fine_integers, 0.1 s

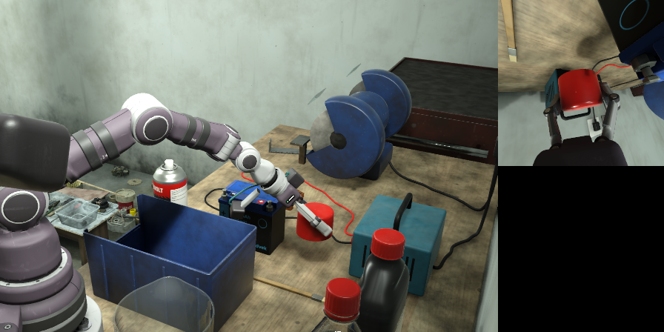R 463 90 96, 71 -1 -71, 2 100 0, 62. Camera 94 -650 569, 28 86 -41, 95 -30 2
46293,9030,9609,181,23544,-81,6150

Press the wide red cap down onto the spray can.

44958,10049,15621,-642,23535,264,5741
